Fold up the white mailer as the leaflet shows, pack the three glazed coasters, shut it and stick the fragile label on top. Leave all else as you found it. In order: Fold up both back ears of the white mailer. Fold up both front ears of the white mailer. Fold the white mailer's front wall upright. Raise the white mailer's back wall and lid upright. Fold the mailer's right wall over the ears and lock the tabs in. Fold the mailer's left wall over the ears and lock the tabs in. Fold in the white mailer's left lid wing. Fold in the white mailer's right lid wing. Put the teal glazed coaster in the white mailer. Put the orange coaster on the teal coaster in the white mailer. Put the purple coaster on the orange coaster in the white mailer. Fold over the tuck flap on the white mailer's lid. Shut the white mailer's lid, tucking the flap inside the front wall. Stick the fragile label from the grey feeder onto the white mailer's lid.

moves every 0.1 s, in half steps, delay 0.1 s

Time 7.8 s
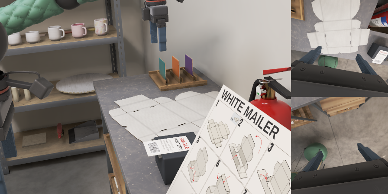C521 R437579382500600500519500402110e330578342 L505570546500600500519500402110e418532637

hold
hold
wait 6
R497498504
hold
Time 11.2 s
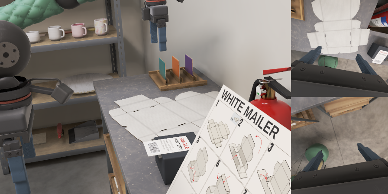C521 R443585391500600501520501402110e339584344 L505570546500600500519500402110e418532637

R504500515e518500503
R505500515498500498500e518496503
R505502515e518496503
R505500515e518494503
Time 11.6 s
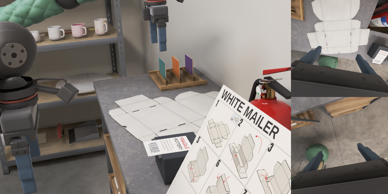C521 R444586394500600500521500402110e341584344 L505570546500600500519500402110e418531637

R505500515500498500500e514494500
R504500515e518494503
R505498515498498500500e520494503
R505496517e520492503
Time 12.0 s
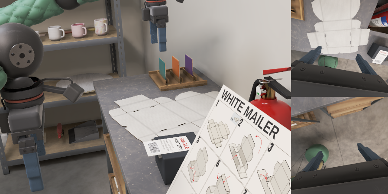C521 R446587397500600500522500402110e344584345 L505570546500600500519500402110e418531637

R503500517e518494503
R505496517500500498500e516492503
R505496517498500498500e516490503
R503498517e516490503
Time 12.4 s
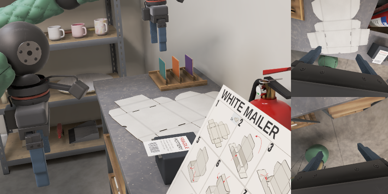C521 R448587400501600499522499403110e347585345 L505570546500600500519500402110e418531637

R501496516e516492503
R502494514500498498500e514492502
R503494517e514488502
R501494516500498500500e514486502
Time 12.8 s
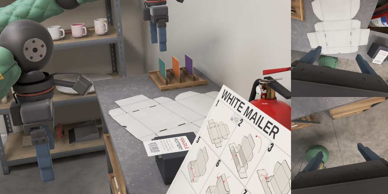C521 R449587403502600498523498403110e349585346 L505570546500600500519500402110e418532637

R501494516e516486503
R501494516500498498500e512486502
R501494516500498498500e512488502
R499494516500498500500e512486502
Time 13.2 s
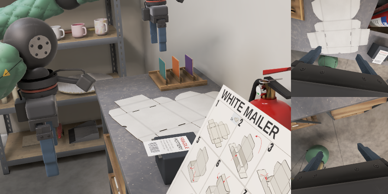C521 R450586407502600499524498403110e352584346 L505570546500600500519500402110e418532637

R499496516500498500500e512486502
R501496516e514490502
R501498516502496498500e510492502
R501496516e508484501
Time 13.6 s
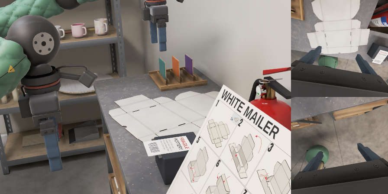C521 R450586410502600498525498403110e354584347 L505570546500600500519500402110e418532637

R501498518502496500500e512486502
R501500518502496500500e512488502
R501500518502496500500e510488502
R499498516502498500500e508486501
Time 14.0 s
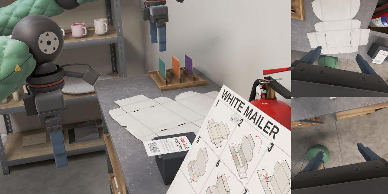C521 R452587414502600500529500404110e357584348 L505570546500600500519500402110e418532637

R499498516502496500500e510490502
R499498518502496500500e512494502
R499496518502496500500e515494505
R499498516502496500500e515502505
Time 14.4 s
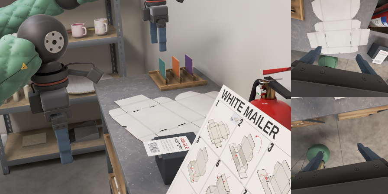C521 R452587418502600502531501405110e359581348 L505570546500600500519500402110e418532637

R499498516e515510505
R499498518502496498500e519514507
R501496518e521516508
R501496518502496500500e523516508
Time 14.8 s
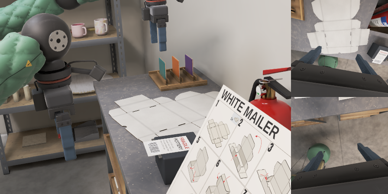C521 R453587421502600503533502406110e360580348 L505570546500600500519500402110e418532637

R501494518e529518511
R501494518500496500500e525516508
R499496516500496500500e521508508
R499494516e521508508
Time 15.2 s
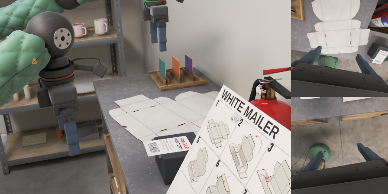C521 R454587424501600504536503407110e363580349 L505570546500600500519500402110e418532637

R499494516502496500500e519502507
R501494518e521504508
R501492516500496500500e521500508
R499494516e521504508
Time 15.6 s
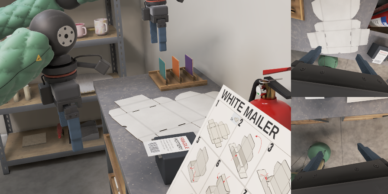C521 R455586428501600504538504408110e366578350 L505570546500600500519500402110e418531637

R499494516500498500500e521502508
R499494516500498500500e519502507
R500492514500496500500e519498507
R498492514e517496507
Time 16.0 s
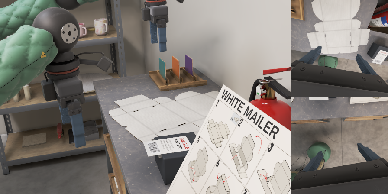C521 R455586431500600504540504408110e368578351 L505570546500600500519500402110e418532637

R498492514500498498500e513498504
R500492514500498500500e515498505
R498492512500498500500e517498507
R498492512500498500500e517496507
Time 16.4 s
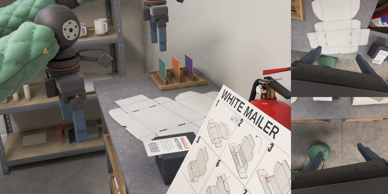C521 R455585433500600504542504409110e369576352 L505570546500600500519500402110e418532637

R498492512500498500500e513496504
R498492510498498500500e515494505
R498492510498498500500e515494505
R498492510e512494502
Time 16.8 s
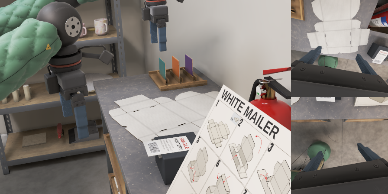C521 R455584436500600503544503410110e371573352 L505570546500600500519500402110e418532637

R498492510500498500500e512494502
R496492510e510496502
R497492508500498500500e510494504 Le507508485
R497492508498498500500e509494506
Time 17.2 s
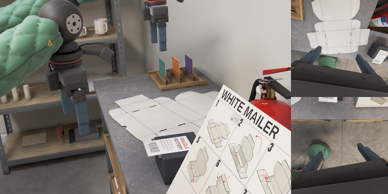C521 R455583437500600503545503411110e372571353 L505570546500600500519500402110e418531637

R497490508e511494506
R499492508e509492506
R497494506500498500500e508496503
R497492506e509494506
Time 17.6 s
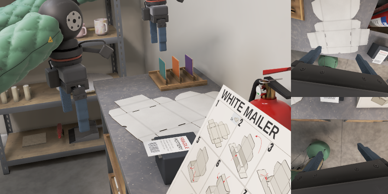C521 R455582439500600502546502411110e372569353 L505570546500600500519500402110e418531637

R497492506e509492506
R497492506498500500500e508492503
R497494506e511494506
R497494506e511496506
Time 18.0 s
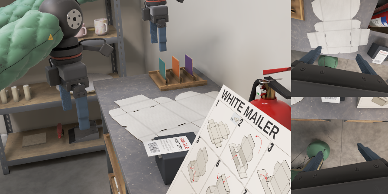C521 R455581439500600502546502411110e373568353 L505570546500600500519500402110e418531637

R497494506500498500500e508496503
R497492506e508496503
Re506492503
R497494504498500500500
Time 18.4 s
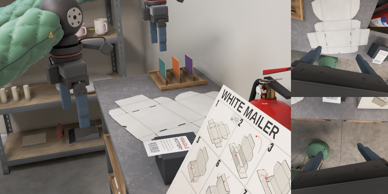C521 R455581440500600501547501412110e373566353 L505570546500600500519500402110e418531637

R497494504
R495494503
R495494503
R497494504e506494503
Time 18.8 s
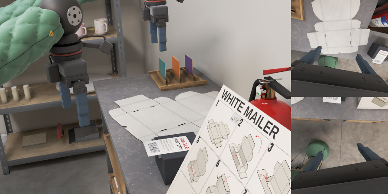C521 R455580440500600501547501412110e373565353 L505570546500600500519500402110e418531637

Re506492503
R497494504
hold
R496494501
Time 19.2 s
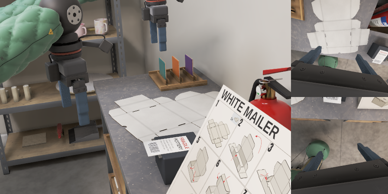C521 R455580441500600501547501412110e373564353 L505570546500600500519500402110e418531637

hold
hold
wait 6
R497496504
R495494503
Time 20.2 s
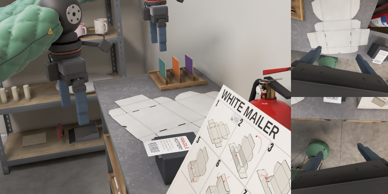C521 R455579441500600501547501412110e373564353 L505570546500600500519500402110e418531637

R493492503
R494494501498500500500
hold
hold
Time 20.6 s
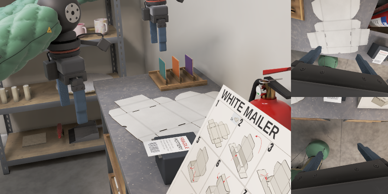C521 R454579441500600500547500412110e373564353 L505570546500600500519500402110e418531637

R531506532500500500460e541490519 L494510521500498500460
R563516560500500500460e578482540 L493524539500494500460
R575520572500498500460 L497532550500492500460
R573522568500500500460 L496532548500494500460
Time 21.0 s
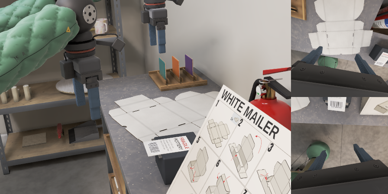C521 R465582451499600500547500412070e385561360 L504575552500600500523500403082e416534643

R574522566500500498460 L491530543500494500460
R574520568500500498460 L490528545500494500460
R572520567500500498470e581494561 L490528545500494500460
R572520567e577494562 L492528545500494500477
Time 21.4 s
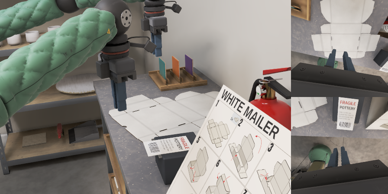C521 R480587463499600500547500412000e398560368 L503581561500600500527501404013e415537650

R574520567e576498566 L492528547500494500500
R575520570e580502575 L494530548498494500500
R577518570e576504576 L492532545498494500500
R576514568e573504580 L492530543500494500500
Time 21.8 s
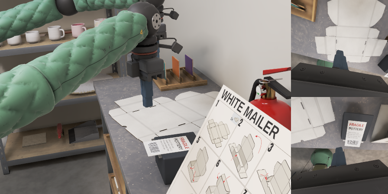C521 R499593480499600500547500412000e418558385 L502589572500600500532500405000e411541660

R574510566e571504583 L492532543500492500500
R576506568e566498587 L493530541500492500500
R575502570 L492532543500494500500
R575496570 L493536541500494500500
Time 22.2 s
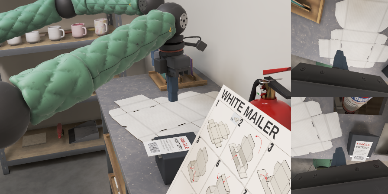C521 R516595494499600500547500412000e431557402 L501597581500600500537500407000e408545667

R575496570 L493536539500494500500
R576498568 L494538537500494500500
R574508568e554504609 L494538535500494498500
R570524563e545510603 L494540535500492500500
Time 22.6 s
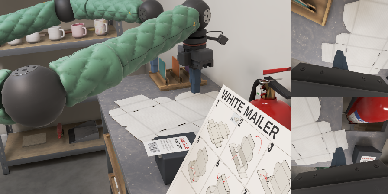C521 R533596509499600500547501412000e442557422 L501606589500600500541500409000e405550673

R556550552e539528590 L495542532500492500500
R540578537e529546568 L495544532500494500500
R521594518e521552544 L495544528500494500500
R505590505e510554522 L494542521500494500500
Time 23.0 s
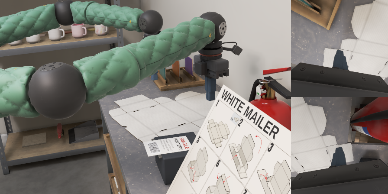C521 R542612518499600500547500412000e447563433 L500616596500600500546500411000e402554677

R498554500e506534515 L496524511
Re507518517 L497504506e508510491
Le508506491
hold
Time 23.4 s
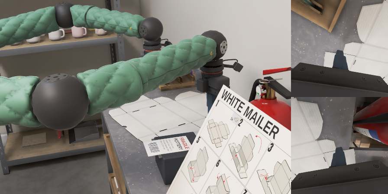C521 R542619518500600500547500412000e447566433 L500619597500600500547500412000e402555678

R498500502
hold
R500498500 L498496500
R500498498 L496494499
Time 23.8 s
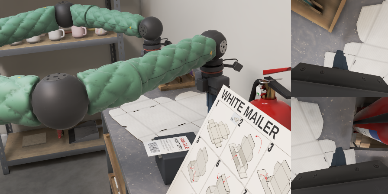C521 R543620518500600500547500412000e447567433 L500620597500600500547500412000e402556678

hold
hold
hold
R495520503 L500514500
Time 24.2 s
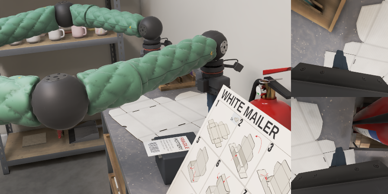C521 R543620517500600500547500412000e447567433 L499619597500600500547500412000e402556678

R493542505 L500530498
R493552505 L500536498
R493546505 L500534498500500498500
R493530505 L500534498
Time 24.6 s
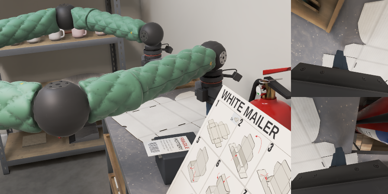C521 R542631518500600500547500412000e447572433 L500627597500600500547500412000e403559678

R493512507 L498532498
R492500509e506506521 L499522496
R492496513e508500524 L501510494
R494486511e508502524 L503502492e516512480
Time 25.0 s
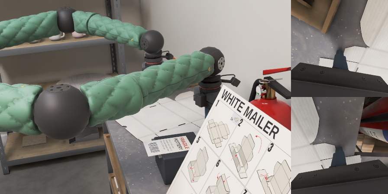C521 R541632520500600500547500412000e447572433 L500632595500600500547500412000e404562677

R495474507 L503498492e513506482
R492466511 L504486490
R489468516 L502474488
R488466520 L504464487
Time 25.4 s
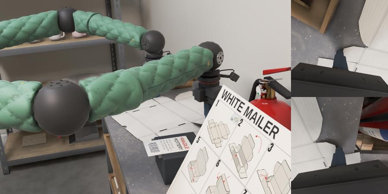C521 R541627520501600499547499412000e447570434 L501630595500600501547501412000e404560676

R488472520 L505466485
R498492500510500504500 L507468481
R510512479515500509500 L507474481496500497500
R510534475517500509500 L496490501491500494500
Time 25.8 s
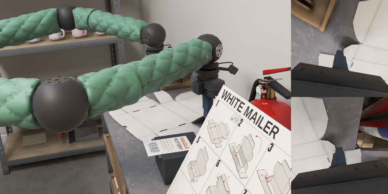C521 R541625520498600504547505412000e447571433 L502624592500600500547500412000e406558674

R503540492515500507500e503534509 L483506526485500493500
R498526502e502524513 L483526529485500491500
R495502503 L492538513487500492500
L496528501492500497500
